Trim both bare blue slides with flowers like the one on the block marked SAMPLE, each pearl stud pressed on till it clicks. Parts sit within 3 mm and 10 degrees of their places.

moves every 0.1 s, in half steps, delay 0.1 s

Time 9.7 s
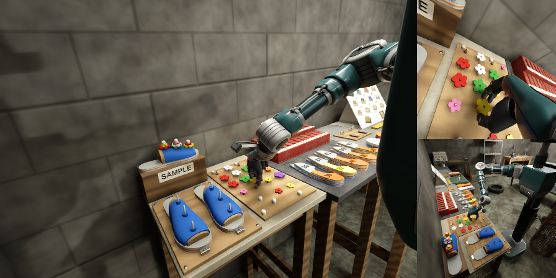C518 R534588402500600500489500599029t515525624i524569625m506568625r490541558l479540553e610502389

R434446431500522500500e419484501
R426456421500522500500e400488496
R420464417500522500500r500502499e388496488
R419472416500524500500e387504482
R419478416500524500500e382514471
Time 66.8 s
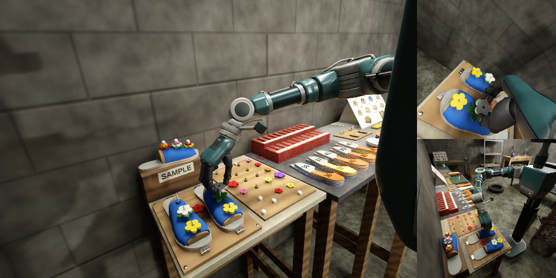C518 R501574373500600499413499450029t515525624i523569626m506568625r490543556l478542551e601511389

R497512497
R498512496
R501512497
R501512497
R499512498
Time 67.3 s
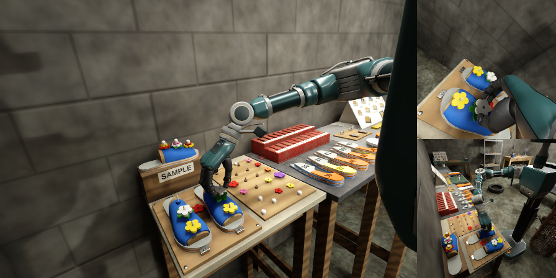C518 R501576373500600499413499450029t515525624i523569626m506568625r490543556l478542551e601512389

R498512496
R499510498
R499508498
hold
hold
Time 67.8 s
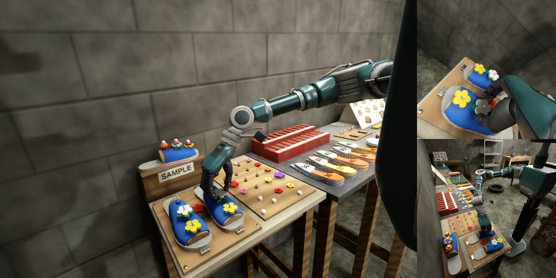C518 R501579373500600499413499450029t515525624i523569626m506568625r490543556l478542551e600514389

R500500496
hold
Rt501505499i500497499m500498499
R499498498t499500500i500499500m500499500
R499496498t500499500i500501500m500501500
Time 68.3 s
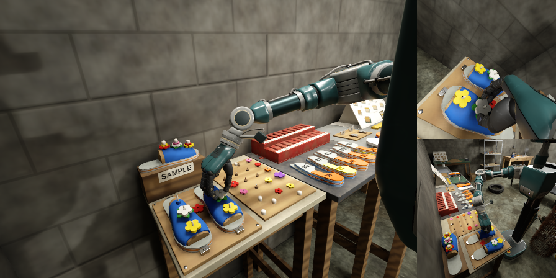C518 R501580373500600499413499450029t515524624i524569626m506569625r490543556l478542551e600514389

Rt500499500i500502500m500502500
R498488496t500498500i500503500m500503500
R498472496t500497500i500503500m500503500
R502462504500506500500t500497500i500503500m500503500
R505462515500520500500r500500503l500498502
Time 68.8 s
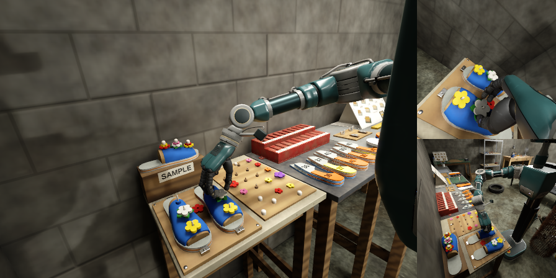C518 R501577373500600499413499450035t514521624i524572626m506572625r490543556l478542551e601513389

R510472528502530499500i500502500m500502500r500499504l500499503e523468503
R514482536502534499500t501499500r500498507l501498506e525468502
R516490541500536500500l500500504
R517498543500536500500r500500504l500500502
R516500546500536500500r500500502l500500502
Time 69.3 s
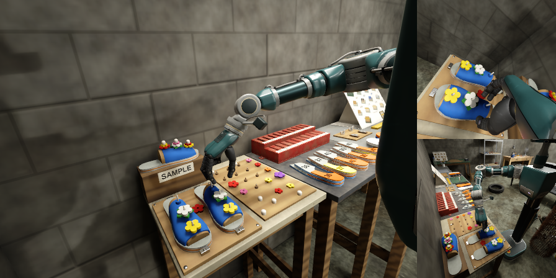C518 R504571381500600499404500472040t515519624i524574626m506575626r490541562l479540556e606506390

R515504544500536500500r500500502
R517506543502536499500
R516510541502536499500r500500502l500500501
R516512541503536501500e513490499
R516514541501536502500
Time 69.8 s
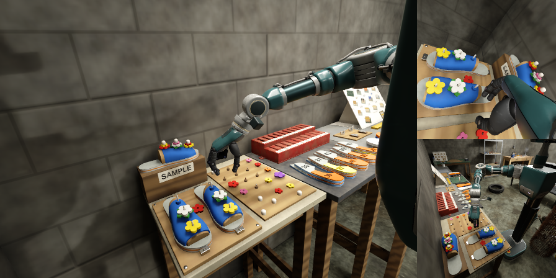C518 R508572393500600499400500504040t515519624i524575626m506575626r490541565l478540558e612504389

R515516539500536500500l501499501
R514522537500536500500
R514526536502536499500
R513530534502536499500
R510534528502536499500
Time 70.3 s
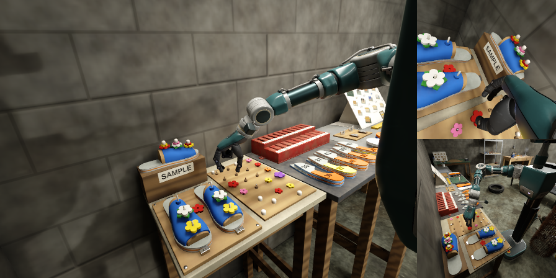C518 R512577403499600500406500535040t515519624i524575626m506575626r490541566l479539560e614505389

R510538522502536499500
R506540513500532500500
R502540505500524500500
R500530500502514499500e488520499
R499514498e496504500
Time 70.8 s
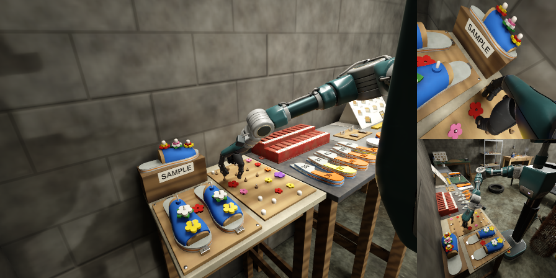C518 R514587409499600499420500560040t515519624i524575626m506575626r490541566l479539560e613513388

hold
hold
hold
R498510496
R498520496
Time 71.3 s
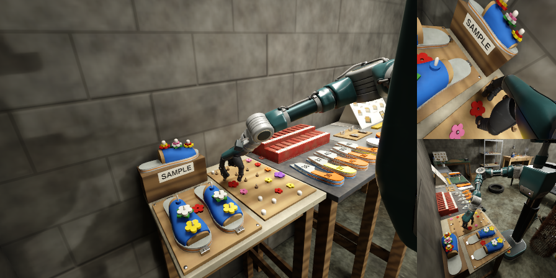C518 R514589409500600500422500562040t515519624i524575626m506575626r490541566l479539560e612513388

R498528496
R499524498
R499518498
R500510496
R500504496
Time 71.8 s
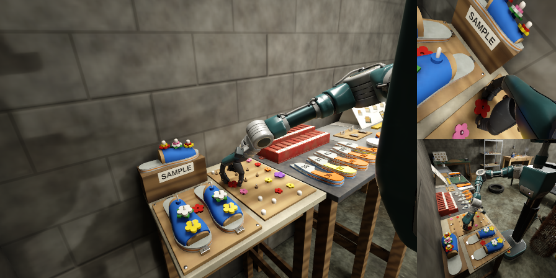C518 R514595409500600500422500562040t515519624i524575626m506575626r490541566l479539560e611517388

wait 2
Rt500506500i500493500m500494500
Rt500511500i500488500m500488500
Rt500512500i500488500m500488500
Rt500503499i500499499m500499499r500500499
Rt501508497i499499498m500499497r500500497l500500498
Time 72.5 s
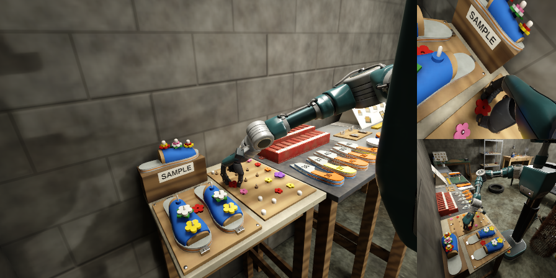C518 R514595409500600500422500562029t515523625i524567626m506568627r490541566l479539560e611517388

Rt501511497i499499498m500498497
Rt501509498i499497499r500500497l501500497
Rt500509498i499494499m500494499r500500497l501501497
hold
Rr500500497l500500498
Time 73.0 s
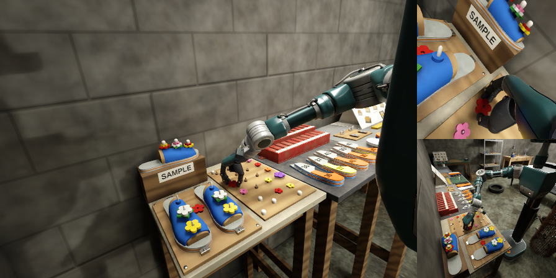C518 R514595409500600500422500562029t516525624i524569625m506570625r490541563l479539557e611517388

Rr500500497l500500498
R499488498
R498472496r499501497l500501498
R494448492500502500500
R487432481e498464505
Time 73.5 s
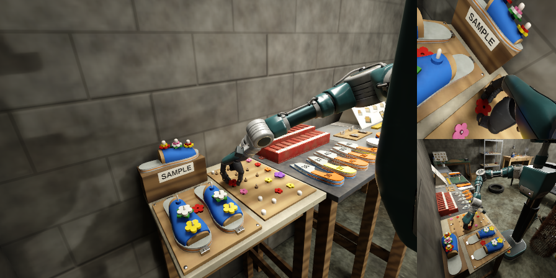C518 R514593409500600501422500562029t515525624i524568625m506569625r490541559l479540553e612516388

R475422467500504500500t500510498r500501498l500501499e485460506
R460424450498504501500e470462507
R449432435498504501500
R441444426500504500500
R442460423499506498500
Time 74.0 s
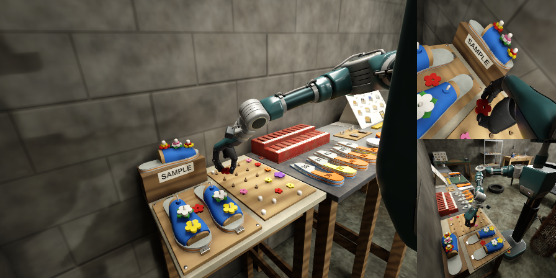C518 R507575400499600500424499564028t515525624i524568625m506569625r490542556l478541552e607507389

R444474427
R457494442500504500500e446498497
R473514464
R491520484
R498514495
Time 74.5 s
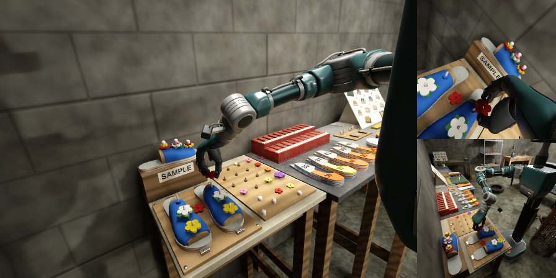C518 R495570385499600500426500567028t515525624i524568625m506569625r490542556l478541551e594506389

R499504498
hold
hold
R498502496
R500506496
R499510494
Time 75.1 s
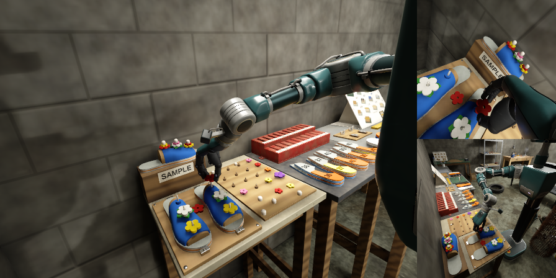C518 R495572384499600500426500567028t515525624i524568625m506569625r490542556l478541551e593508389

R498512495
R498512496
R499512498
R499512498
R499512498
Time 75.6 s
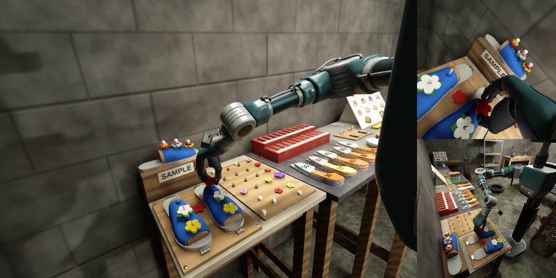C518 R495575384499600500426500567028t515525624i524568625m506569625r490542556l478541551e593510389

R498512496
R498510496
R500510496t502510498i499496499r500501500l500501499
hold
hold
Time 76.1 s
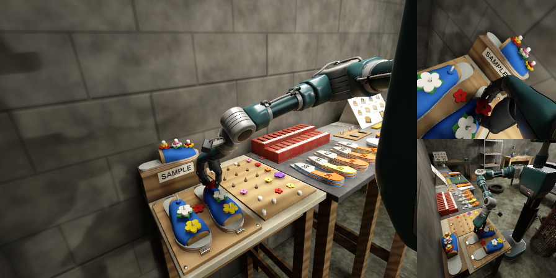C518 R495578384499600500426500567028t515525624i524568625m506569625r490542556l478542551e592512389

hold
R498498496t501505499i500497499m500497499
R498496496t500501500i500499500m500499500
Rt500499500i500501500m500501500
R499492498t500498500i500502500m500501500
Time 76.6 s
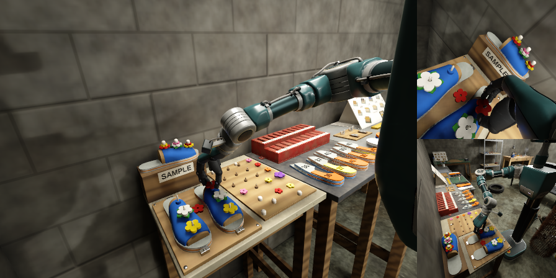C518 R495578384500600500426500567030t515524624i524569625m506570626r490543556l478542551e592512389

R499482498t500498500i500502500m500502500
R499468498t500497500i500503500m500502500
R499456498t500498500m500503500l500500501
R499452498t500498500i500503500r500500503l501498503e503468503
R499466498r500499504l501497504
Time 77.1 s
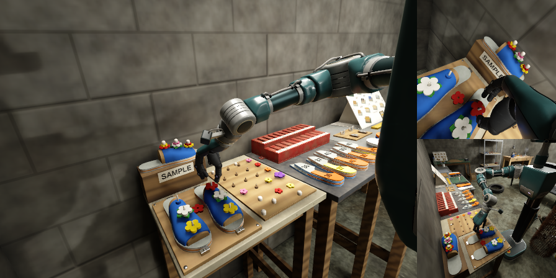C518 R495571384499600500426500567036t515521624i524572625m506573626r490543556l478542551e593509389

Rr500498507l500498504
Rl501498503
Rr500500503l501498503
Rr500499502l500500502
Rt500496501i499505501m500496498l500501501
Rt500486502i497515502m499482487
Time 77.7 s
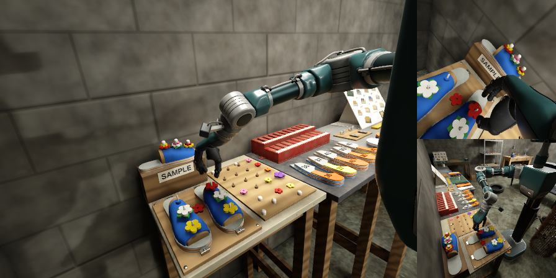C518 R495568384499600500426500567038t515520624i524574625m506574626r490541564l479538557e593505389

Rt500476501i495524501m499471467r500500501l500501501
Rt501473498i495523498m500476458r500500501l500500502
Rt501480497i494517496m501488464
Rr500500501
Rt500496499m501499492
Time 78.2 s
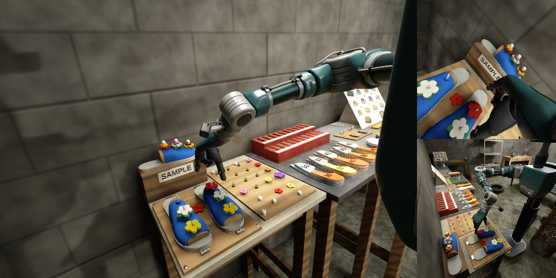C518 R495568384499600500426500567065t515492624i518600626m505544582r490540565l478539559e593506389

Rm500500497
R501498497t499502501i499497501
R516494502t500508501i500491501
R534492507500502500500t500512501i500488501
R558494512t500514501i500489498
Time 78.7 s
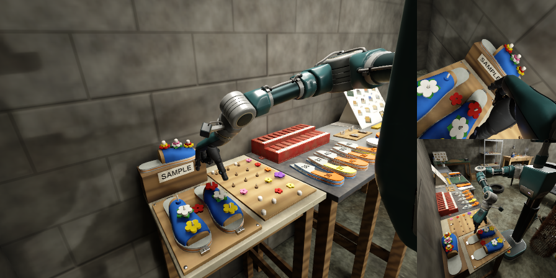C518 R496568384500600500426500567067t515490623i515600625m506544574r490540566l478539559e594505389

R574500515500502500500i500490491
R585504519500504500500i500488484e586492497
R590508520t500500497i501489484
R590510521499504498500t500504493i501490490
R592514521499504498500t500510486i500497497
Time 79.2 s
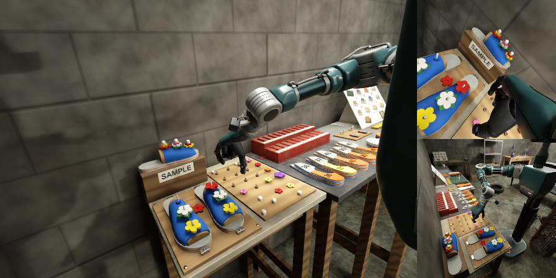C518 R514568389499600500428499569042t515504625i516579611m506544574r490540566l478539559e614504389

R592516521t500511484i500496500
R591518519500504500500t501510487e589500469
R590520520t500505497i500499500
R588522520502504499500t500500501i501496499m500500499r500500499
R590528520499504498500t500501499i500499500m501500500r499500500
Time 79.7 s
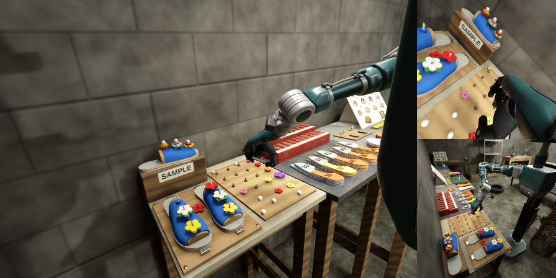C518 R538572395499600500430500571025t516518607i516573608m506544574r490540566l478539559e637505382

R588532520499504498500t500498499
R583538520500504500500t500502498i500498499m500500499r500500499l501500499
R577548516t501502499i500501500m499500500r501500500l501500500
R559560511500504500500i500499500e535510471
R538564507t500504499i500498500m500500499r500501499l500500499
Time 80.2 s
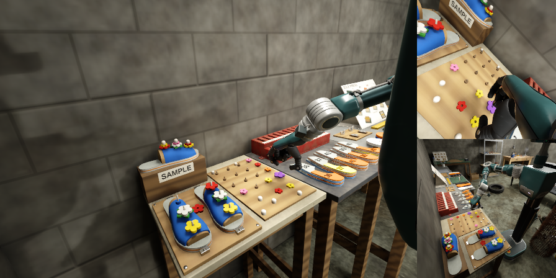C518 R560582401499600500432500574023t516519607i517570607m506544573r490540565l479539559e655508371

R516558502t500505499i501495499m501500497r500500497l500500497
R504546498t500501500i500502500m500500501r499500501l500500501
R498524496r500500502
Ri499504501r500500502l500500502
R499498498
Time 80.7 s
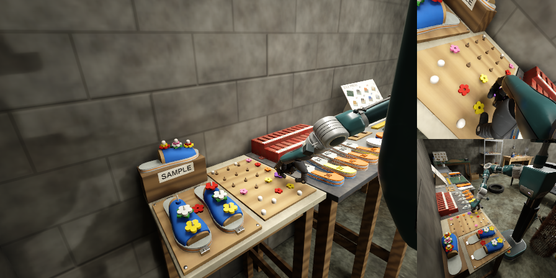C518 R565595402499600499433500575020t517522606i517571607m506544574r490540566l479539559e656511370

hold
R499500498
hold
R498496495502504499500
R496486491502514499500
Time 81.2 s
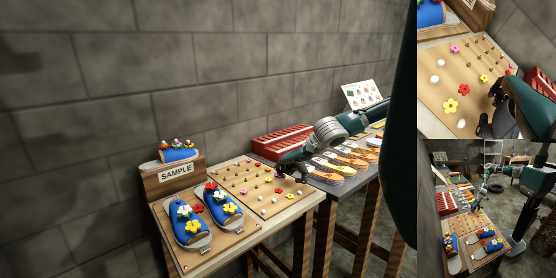C518 R565595402499600499433500575021t517522606i517572608m506544574r490540566l479539559e656511370

R492482482500524500500
R491486475500532500500
R489494470500534500500
R487496471502536499500
R487496471502536499500e469514520
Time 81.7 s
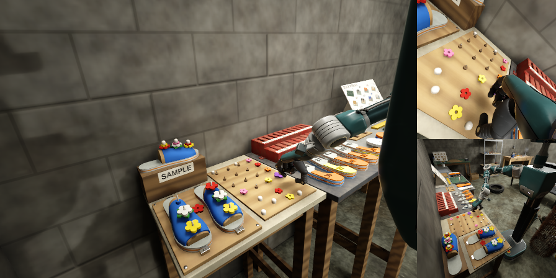C518 R563592398499600500450500587021t517522606i517572608m506544574r490540566l479539559e654514371

R487498471500536500500
R489500470500536500500
R489502470499536498500
R491508474501532497500
R494516481501524497500
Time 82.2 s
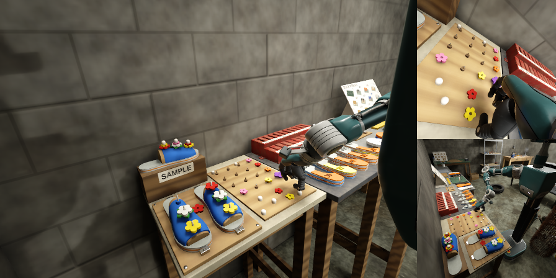C518 R561592392499600500477499597021t517522606i517572608m506544574r490540566l479539559e645519376

R497518488500514500500
R498510495500506500500
hold
hold
R495502489
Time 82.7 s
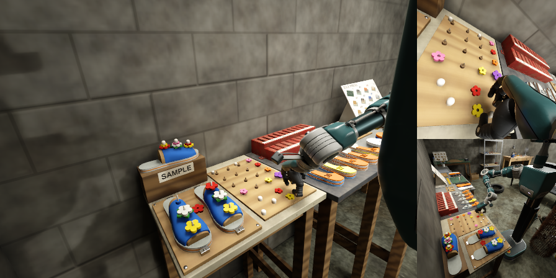C518 R560595388500600500493500600021t517522606i517572608m506544574r490540566l479539559e641523377

R492504482
R492514482
R496520491e494508501
R499522498e496502502
R499516498
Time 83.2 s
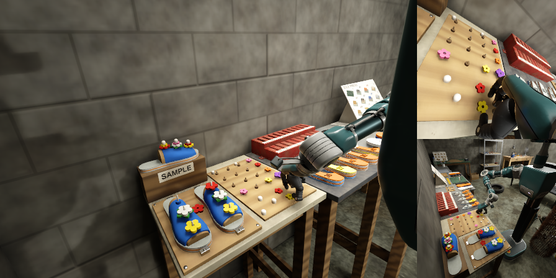C518 R559598386500600500492500600021t517522606i517572608m506544574r490540566l479539559e639525378

R499512498
hold
R499502498
hold
Rt501505500i501494500
Rt501511500i501489500
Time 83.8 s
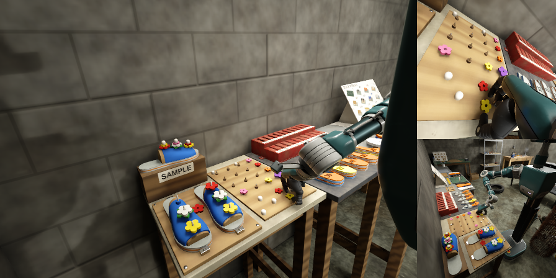C518 R559600386500600500492500600021t517522606i517572608m506544574r490540566l479539559e638526378

Rt501511500i502488500
Rt500508500i501492500
Rt500499500i500498499
Rt500498498i501496497m500500498r500500498l500500499
Rm500500497r500500497l501500497
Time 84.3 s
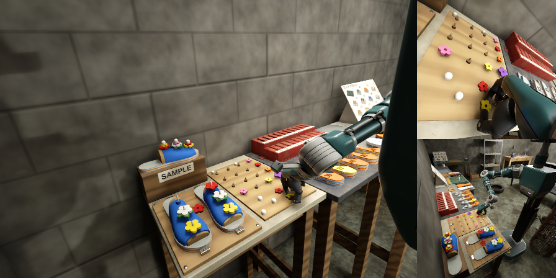C518 R559600386500600500492499600010t517529608i518564609m506544574r490540566l479539559e638525378

Rt500503498i501494498
Ri500496499m500500497r500500497
Rm500500497r500500497l500500498
Rt500503498m500500497l500500498
R499490498m500500497r500500497l500500498
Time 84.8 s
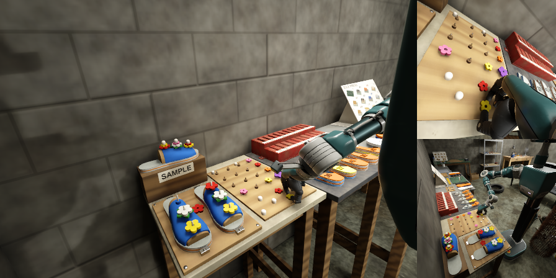C518 R559600386500600500492500600010t517528607i518563608m506544570r490540562l479539556e638525378

R499470498m500500497l500501498
R484446498500498500500
R462430497500496500500i501495498m501501497r499501499l500501498
R435426496500496500500e449476529
R412432495500494500500e424478536
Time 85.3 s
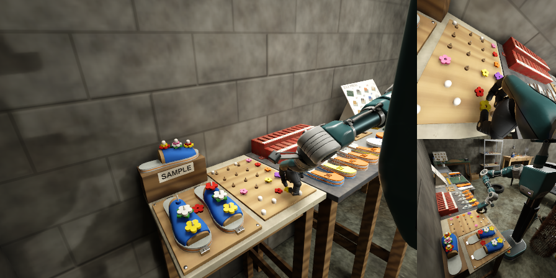C518 R556591386500600500491500600010t518528607i518563608m506544566r490540559l479540553e637523379

R397444495500494500500r500501499
R391454496500494500500
R386462495500494500500
R385468496500494500500e391490515
R384474494500494500500
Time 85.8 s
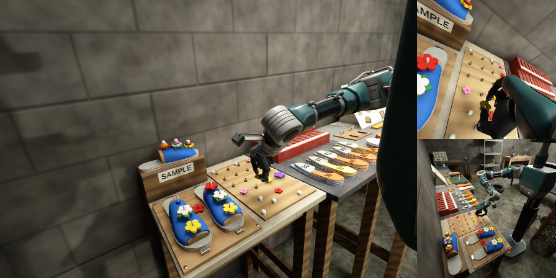C518 R533578386500600500487500599011t518528607i518563609m507545564r490541558l478541552e613520387

R384478494500494500500
R388486495500494500500
R397492495501494502500e409496488
R420502496
R451516498
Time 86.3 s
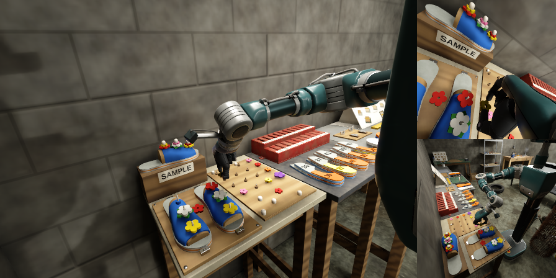C518 R502573385500600499481501598011t518528607i518563609m507545564r490541558l478541552e586519387

R479520498501498502500
R494512496
hold
hold
R499500498
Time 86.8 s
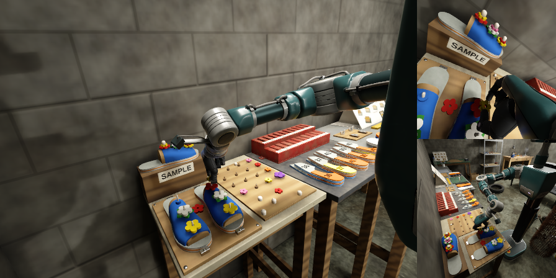C518 R495576384499600499480500598011t518528607i518563609m507545564r490541558l478541552e581520385

hold
hold
R499500498
hold
R499500498
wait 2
R499502498505500502500
R501506497515500509500
R500510496516500511500
R500510496510500507500
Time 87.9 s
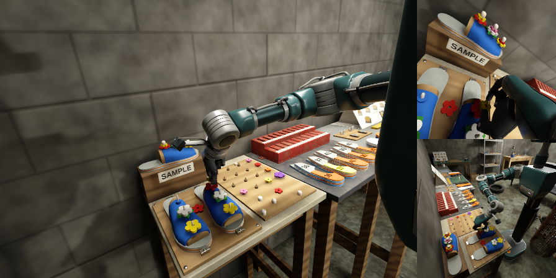C518 R495576385497600504480496598011t518528607i518563609m507545564r490541558l478541552e581521385

R498512496
R498512496
R499512498
R499512498
R499510498
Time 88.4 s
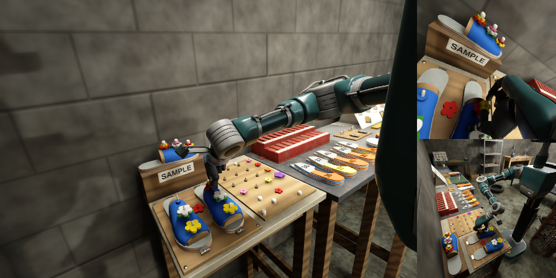C518 R495579385494600508480491598011t518528607i518563609m507545564r490541558l478541552e582523385

hold
hold
hold
hold
Rt500501499r500501499
R499496498i500498499r500501500
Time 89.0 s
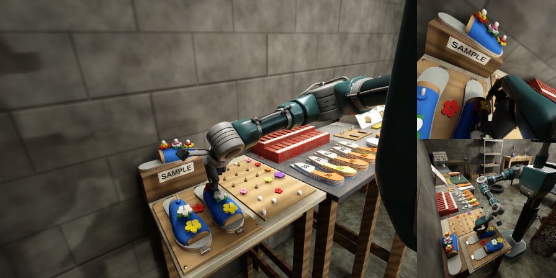C518 R495581385494600508480491598011t518528607i518563609m507545564r490541558l478541552e582524384

Rt500499500i500501500r500499500
R499494498r500499500
R501484497t500497500i500502500e502488504
R506472499500496500500i500504500m500499502r500500502l500500502e510478509
R526476508499484498500t499493500i499508499m500499505r500499504l501498503
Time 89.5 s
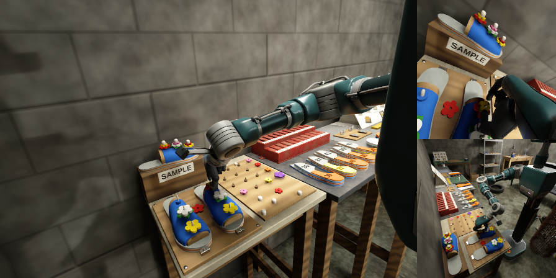C518 R495579385494600508480491598012t518527606i518564609m507545564r490541558l478541552e582523385

R546488519498472496500t499496500m499499507l500499505
R559502524496468495500m499500506
R561510523496466495500m499500505r500500502l500500503
R558516522496466495500m500500503r500500502e588484505
R556520523498466496500r500500502l501500502e588484501
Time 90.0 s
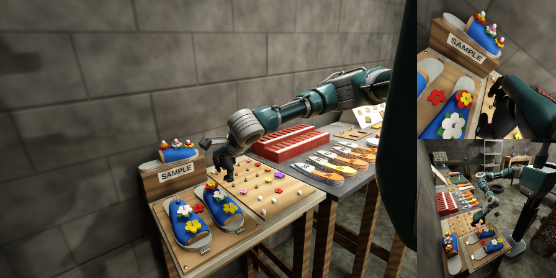C518 R506577390495600505459494591021t517522606i517572608m506544572r490540562l478539557e599518388

R552528523498466496500r500500502e579490496
R550536519496466495500r500500502
R542544516496468495500r500500502
R532548512497470497500
R518546505498476496500
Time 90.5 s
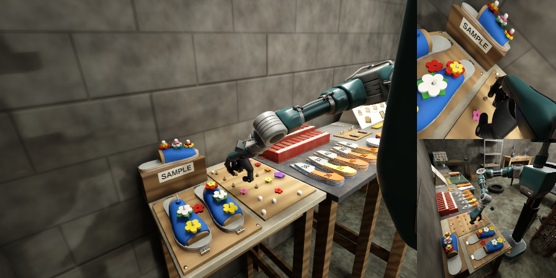C518 R519585396498600501434498575021t517522606i517572608m506543574r490540565l479539559e617516387

R507538501499486498500
R501522497500494500500
R499508498
hold
hold
